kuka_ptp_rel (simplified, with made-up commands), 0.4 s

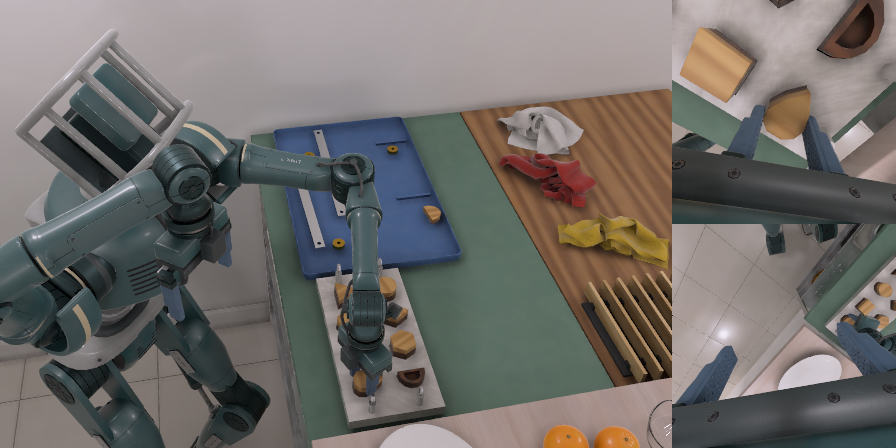R joints 156 32 -111 96 -35 103 -120, 325 -136 443, 0 0 -100, 0 100 0, 110. L joints 89 22 -99 84 -90 80 124, 500 75 56, 0 0 -100, 89 -46 0, 42. Torso joints 389. Base. Camera 837 -689 1239, -34 65 -68, 88 47 0

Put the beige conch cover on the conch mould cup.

L: PTP_REL {A1 -0.04, A2 -0.02, A3 -0.04, A4 -0.04, A5 -0.05, A6 -0.05, A7 -0.02}
L: GRIP(59.5)
